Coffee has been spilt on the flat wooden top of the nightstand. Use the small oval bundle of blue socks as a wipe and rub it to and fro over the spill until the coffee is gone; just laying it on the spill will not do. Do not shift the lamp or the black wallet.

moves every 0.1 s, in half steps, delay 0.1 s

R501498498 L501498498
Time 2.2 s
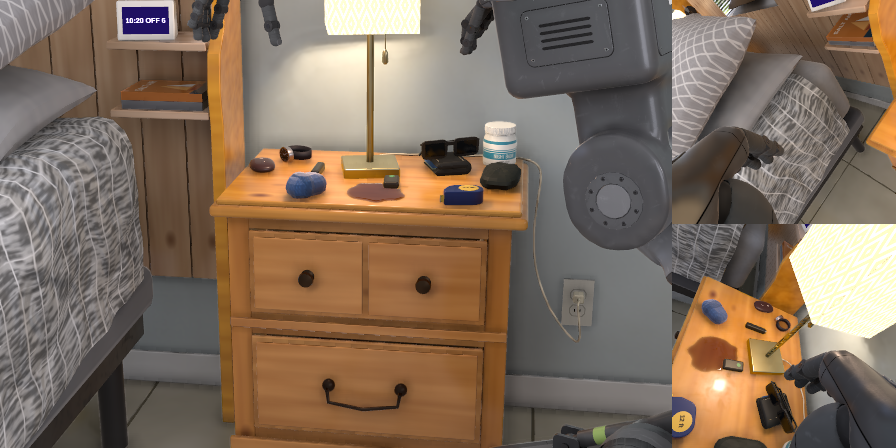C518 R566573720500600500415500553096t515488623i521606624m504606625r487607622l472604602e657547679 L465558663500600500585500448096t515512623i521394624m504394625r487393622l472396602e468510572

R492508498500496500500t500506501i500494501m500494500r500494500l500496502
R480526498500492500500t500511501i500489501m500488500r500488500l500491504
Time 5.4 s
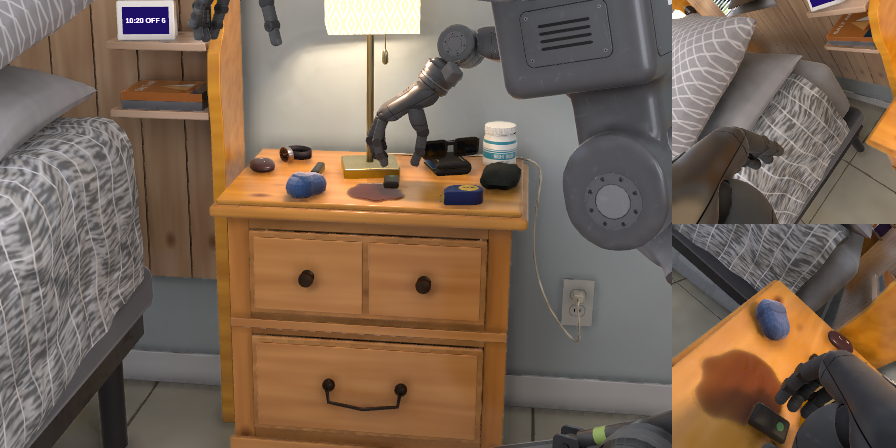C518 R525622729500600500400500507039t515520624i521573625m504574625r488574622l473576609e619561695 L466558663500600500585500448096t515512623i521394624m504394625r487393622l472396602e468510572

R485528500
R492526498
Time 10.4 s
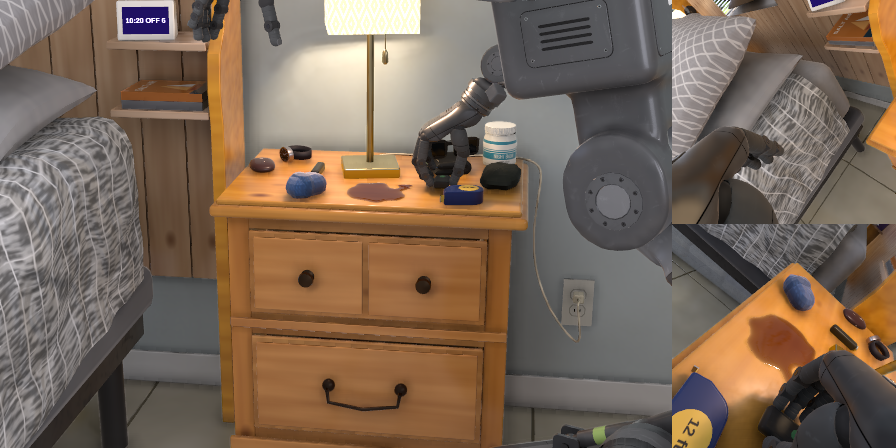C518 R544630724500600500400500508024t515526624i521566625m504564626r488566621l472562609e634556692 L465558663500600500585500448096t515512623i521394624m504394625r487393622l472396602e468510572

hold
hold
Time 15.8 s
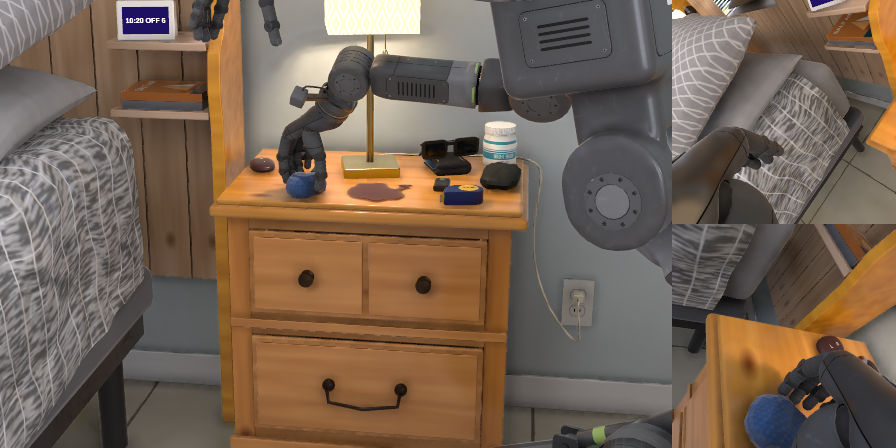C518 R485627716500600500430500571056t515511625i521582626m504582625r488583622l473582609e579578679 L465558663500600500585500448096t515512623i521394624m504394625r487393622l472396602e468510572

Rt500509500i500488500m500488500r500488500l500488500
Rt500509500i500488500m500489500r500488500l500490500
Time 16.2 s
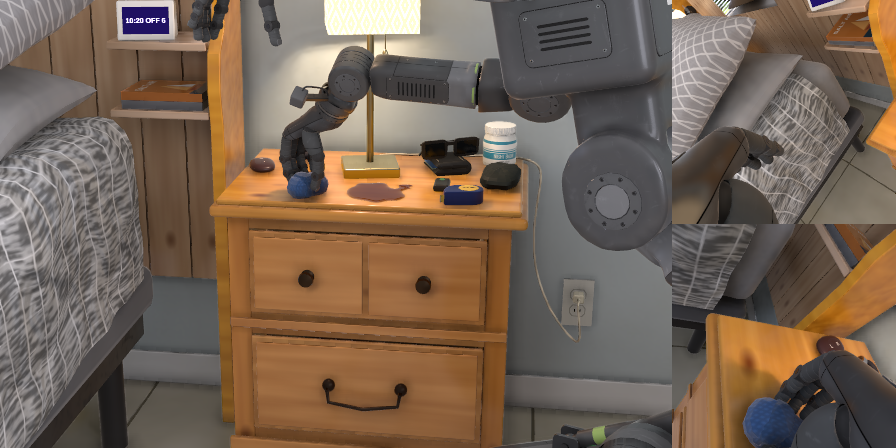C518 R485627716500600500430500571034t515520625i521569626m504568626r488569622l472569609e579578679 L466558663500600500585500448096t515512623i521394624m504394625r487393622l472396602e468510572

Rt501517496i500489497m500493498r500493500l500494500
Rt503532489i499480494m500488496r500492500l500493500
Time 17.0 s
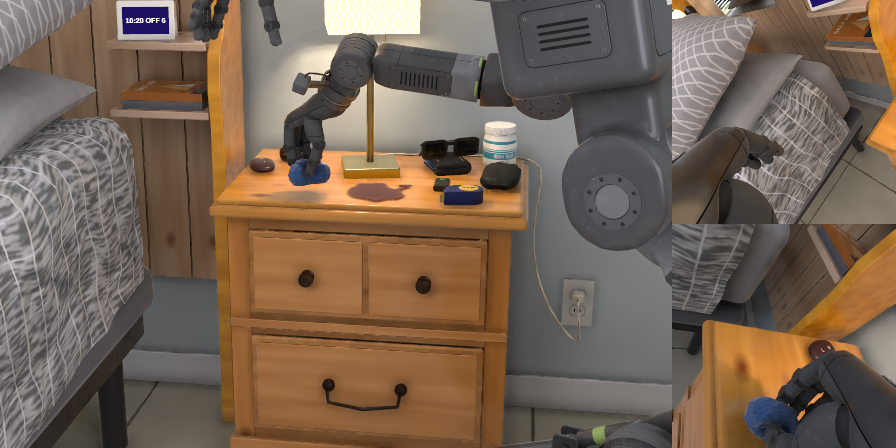C518 R486621716500600500429500571012t517535622i521562625m504562625r487559622l472559609e581578681 L465558663500600500585500448096t515512623i521394624m504394625r487393622l472396602e468510572

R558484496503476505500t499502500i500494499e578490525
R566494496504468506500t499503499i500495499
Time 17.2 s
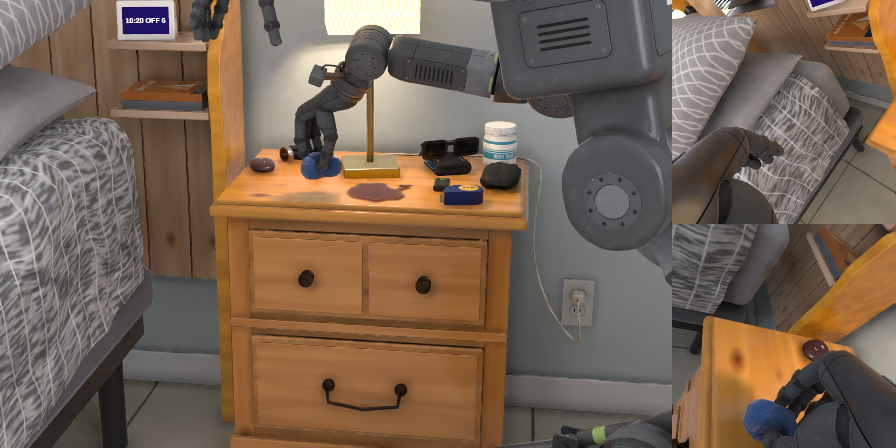C518 R492618715498600501425498566016t517531624i521561625m504561625r487557622l472557609e587578683 L466558663500600500585500448096t515512623i521394624m504394625r487393622l472396602e468510572

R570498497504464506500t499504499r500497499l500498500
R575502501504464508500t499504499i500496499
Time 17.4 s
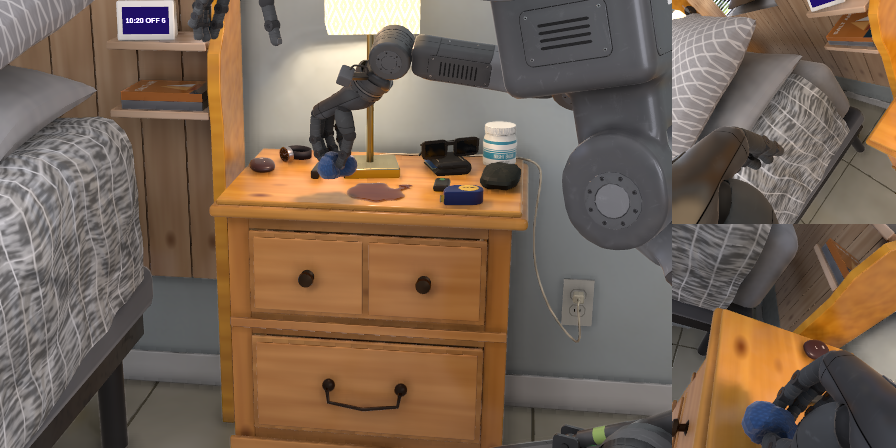C518 R499618715496600503418495557017t516528624i521561625m504560626r487556622l472557609e596576686 L466558663500600500585500448096t515512623i521394624m504394625r487393622l472396602e468509572

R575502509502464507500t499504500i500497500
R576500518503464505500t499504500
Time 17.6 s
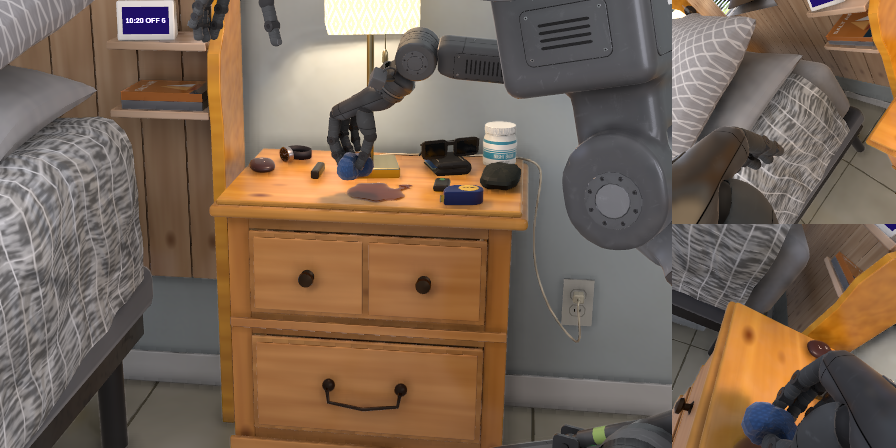C518 R507619716493600503411492545018t516528624i521560625m504560625r487555622l472555609e606573688 L466558663500600500585500448096t515512623i521394624m504394625r487393622l472396602e468510572

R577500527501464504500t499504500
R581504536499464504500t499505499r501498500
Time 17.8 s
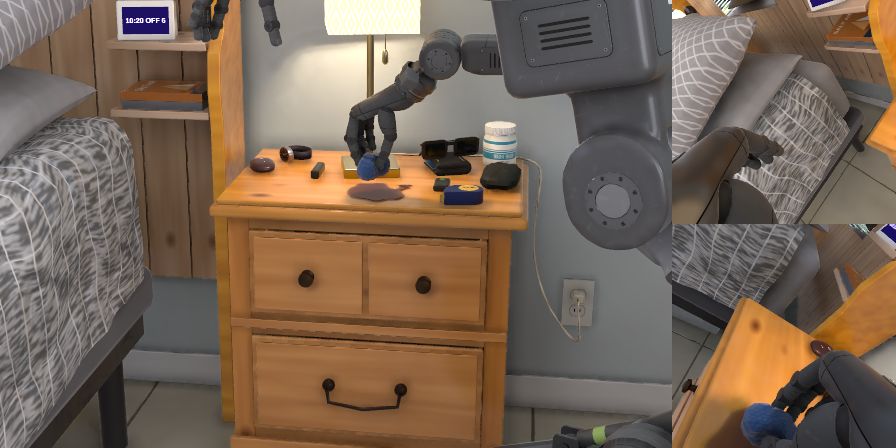C518 R514619718491600503406490533019t516526625i521560626m504560625r487555622l472555609e616568691 L466558663500600500585500448096t515512623i521394624m504394625r487393622l472396602e468510572

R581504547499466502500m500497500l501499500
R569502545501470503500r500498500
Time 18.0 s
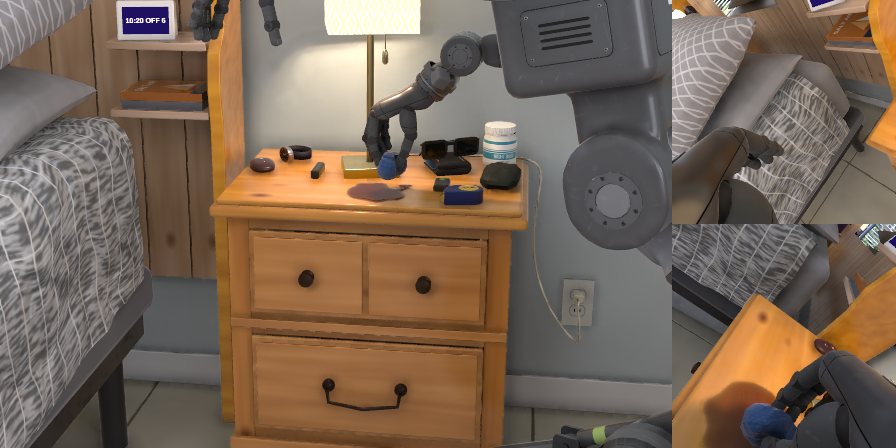C518 R523620722489599502403489521019t516526625i521560626m504560625r487554622l472555609e623560694 L466558663500600500585500448096t515512623i521394624m504394625r487393622l472396602e468510572

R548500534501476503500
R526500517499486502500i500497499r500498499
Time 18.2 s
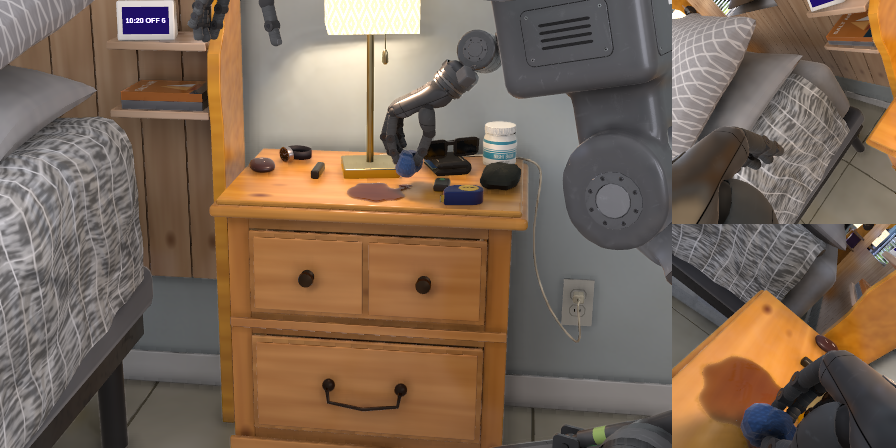C518 R530620727488599501401488511019t516526625i521560626m504559626r487554622l473554609e627554696 L466558663500600500585500448096t515512623i521394624m504394625r487393622l472396602e468510572

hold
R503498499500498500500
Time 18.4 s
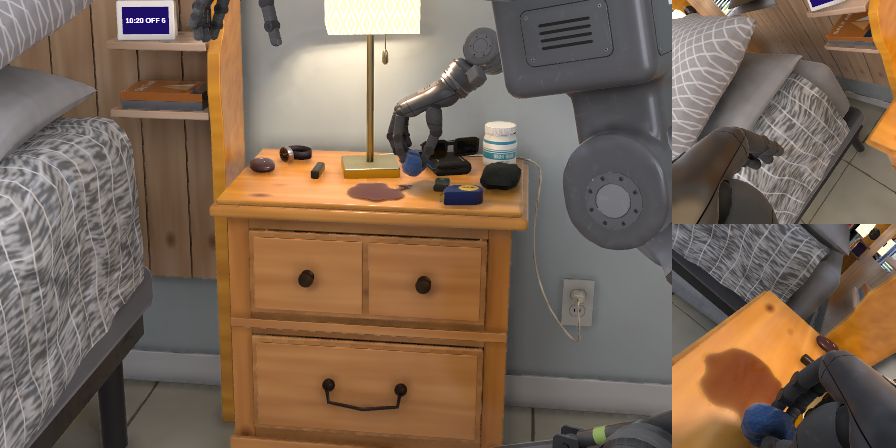C518 R532620729488599501401488507019t516526625i521560626m504559626r487553622l473554609e628553697 L465558663500600500585500448096t515512623i521394624m504394625r487393622l472396602e468510572

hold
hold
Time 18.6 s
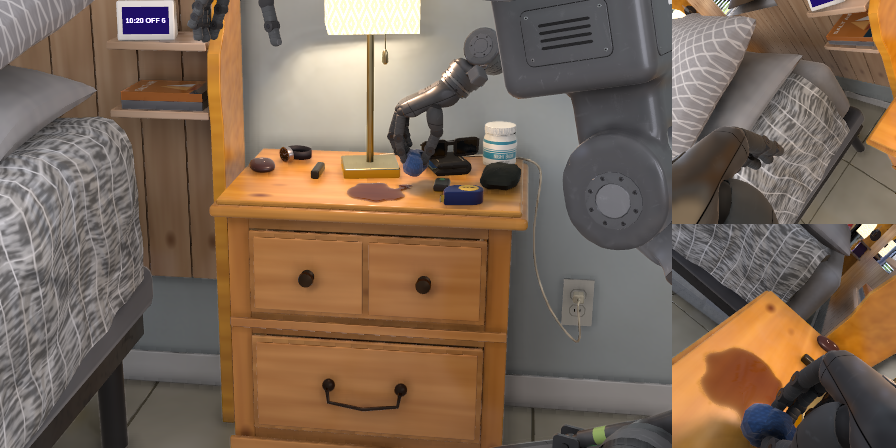C518 R532620729488599501401488506018t516526625i522560626m504559626r487553622l473554609e628553696 L465558663500600500585500448096t515512623i521394624m504394625r487393622l472396602e468510572

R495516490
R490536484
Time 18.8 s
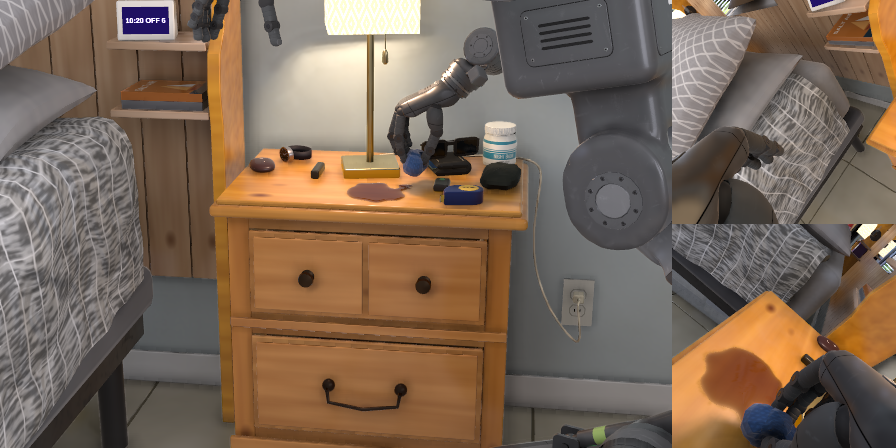C518 R532620729488599501401487506018t516526625i522560626m504559626r487553622l473554609e628553696 L466558663500600500585500448096t515512623i521394624m504394625r487393622l472396602e468510572

R492544487
R494538494
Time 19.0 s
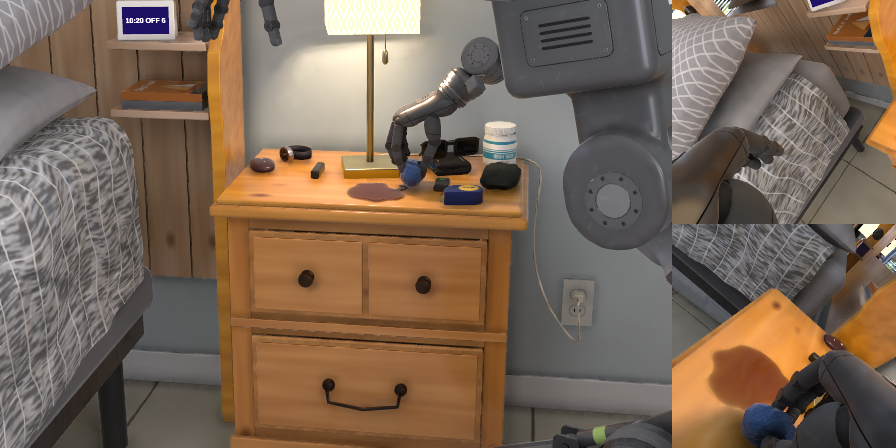C518 R531625727488599501401488506018t516526625i522560626m504559626r487553622l473554609e627556696 L466558663500600500585500448096t515512623i521394624m504394625r487393622l472396602e468510572

R484522497
R470508497
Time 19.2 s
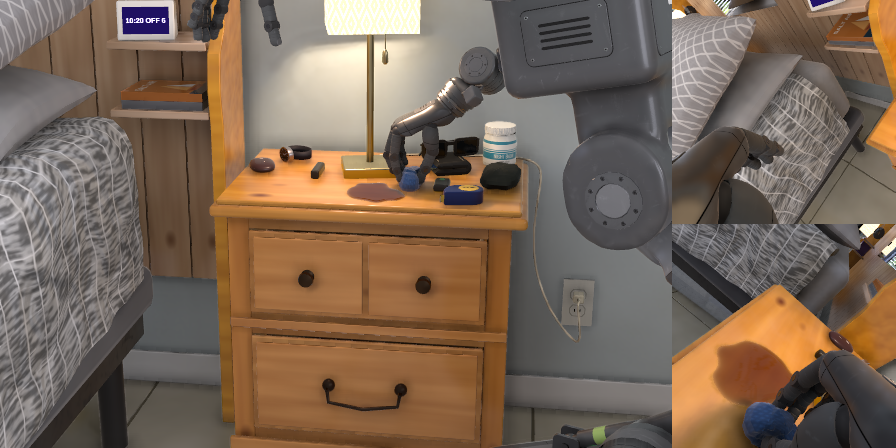C518 R530628727487599501401487506018t516526625i522560626m504559626r487553622l473554609e625558694 L466558663500600500585500448096t515512623i521394624m504394625r487393622l472396602e468510572

R444506499
R421506498
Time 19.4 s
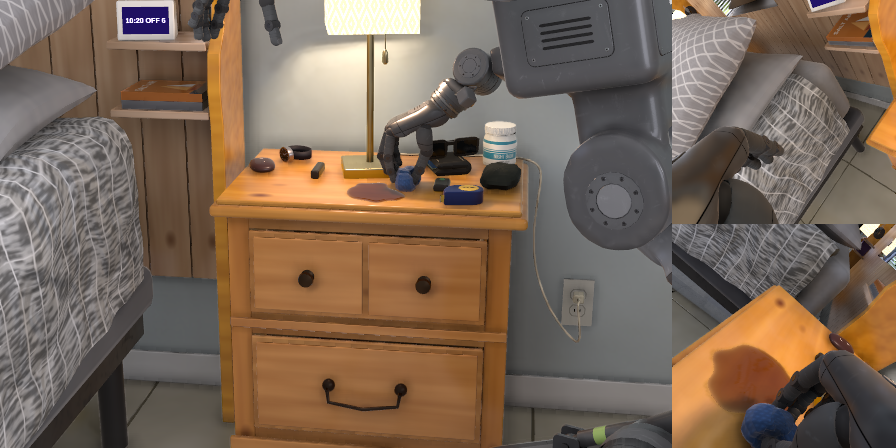C518 R526628727488599501401488506019t516525625i522559626m504558626r487553622l473554609e623560694 L466557663500600500585500448096t515512623i521394624m504394625r487393622l472396602e468510572

R408504498
R411504497
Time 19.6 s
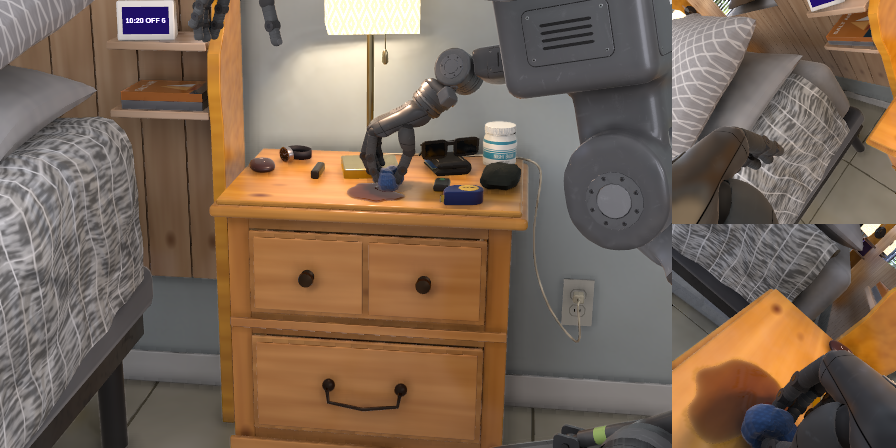C518 R517629728488599501401488506019t515525625i522559626m504558626r487553622l473554609e616563694 L466558663500600500585500448096t515512623i521394624m504394625r487393622l472396602e468510572

R428504496
R453504495
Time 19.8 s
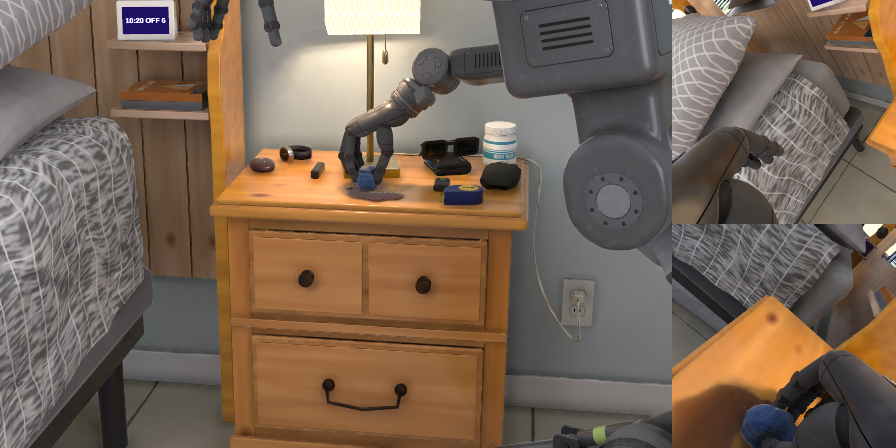C518 R508628728488599501401488506019t515525625i522559626m504558626r487553622l473554609e607566694 L465558663500600500585500448096t515512623i521394624m504394625r487393622l472396602e468510572

R488504492
R522506490
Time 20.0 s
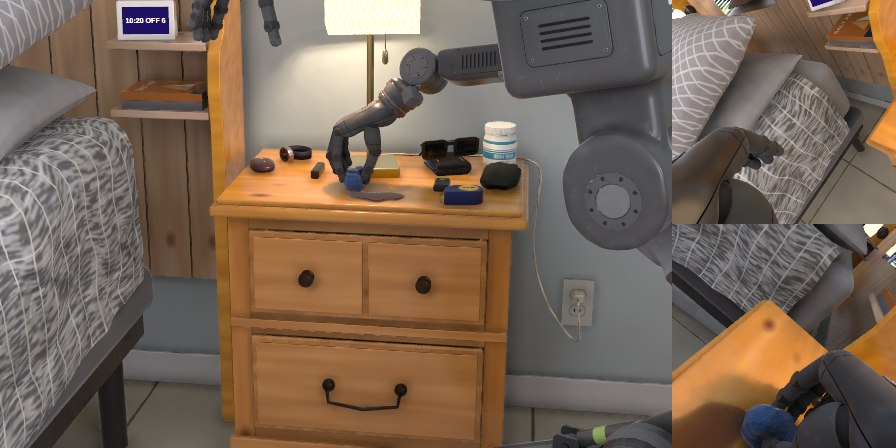C518 R504628728488599501401488506019t515525625i522559626m504558626r487553622l473554609e602567694 L465558663500600500585500448096t515512623i521394624m504394625r487393622l472396602e468510572

R555506486
R579504483
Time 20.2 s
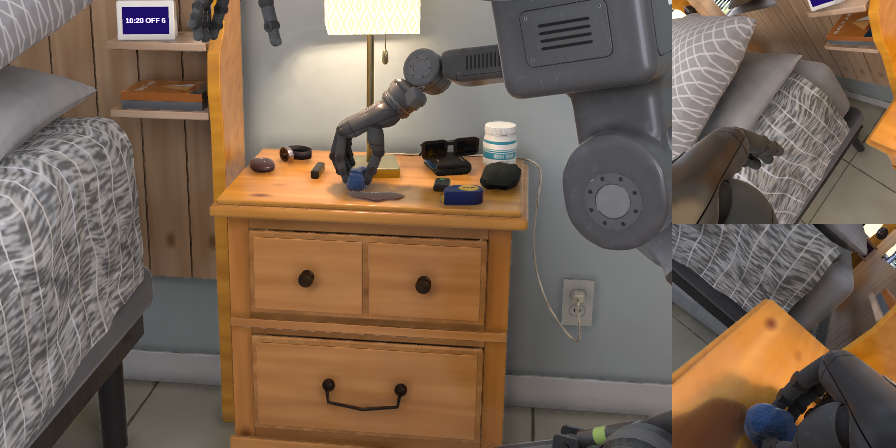C518 R507629727488599501401488506019t515526625i522559626m504558626r487553622l473554609e604567694 L465558663500600500585500448096t515512623i521394624m504394625r487393622l472396602e468510572

R592504481e587472503
R590504481e581466503
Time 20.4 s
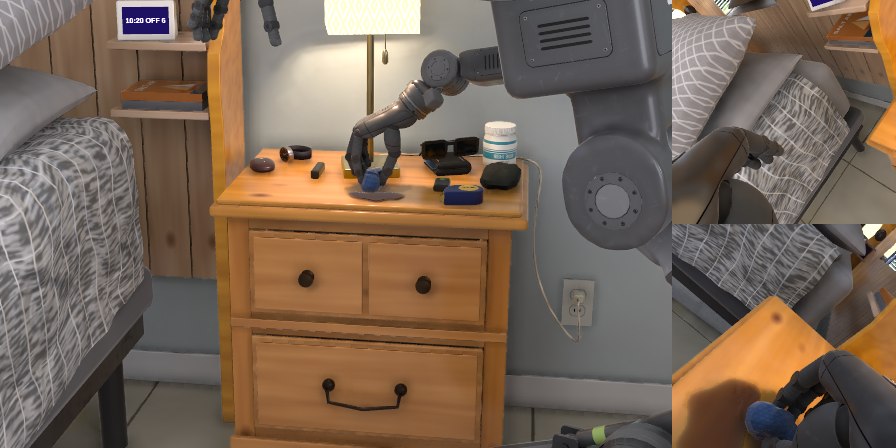C518 R516628726487599501401487506018t515526625i522560626m504559626r487553622l473554609e612565694 L465558663500600500585500448096t515512623i521394624m504394625r487393622l472396602e468510572

R573504483
R548504488 L499498497
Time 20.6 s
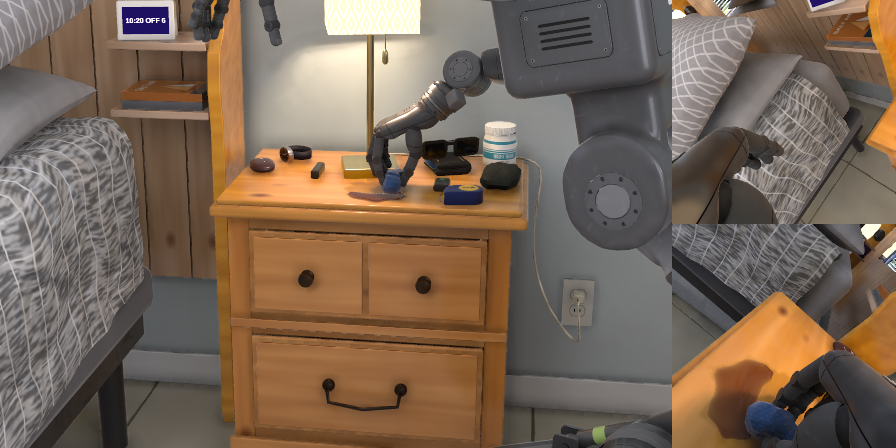C518 R524628724487599501401487506018t515526625i522560626m504559626r487553622l473554609e621561694 L466558663500600500585500448096t515512623i521394624m504394625r487393622l472396602e468510572

R513506494
R478504497
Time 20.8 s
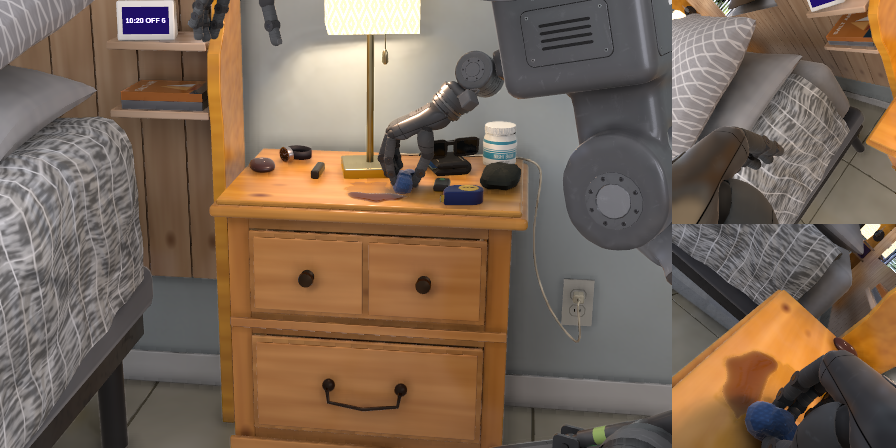C518 R528629723487599501401487506018t515526625i522560626m504559626r487553622l473554609e625559694 L466557663500600500585500448096t515512623i521394624m504394625r487393622l472396602e468510572

R444504499
R420502500
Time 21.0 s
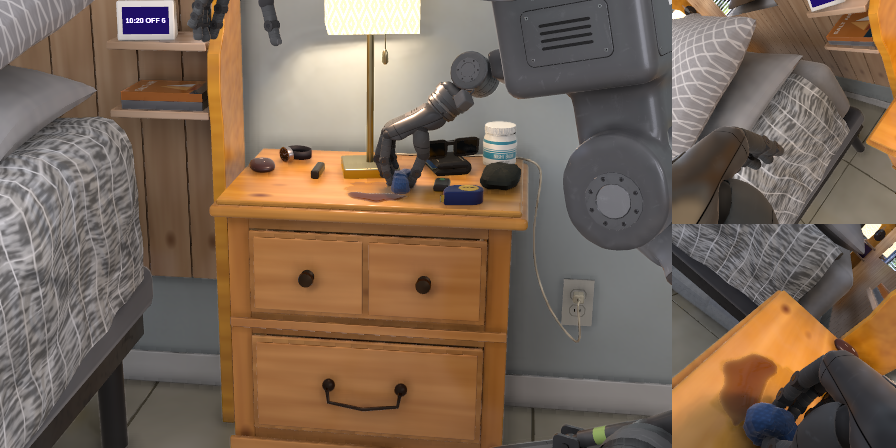C518 R524629724487599501401487506019t515526625i522560626m504559626r487553622l473554609e623560694 L465558663500600500585500448096t515512623i521394624m504394625r487393622l472396602e468510572

R406504499
R405504501 L501500498
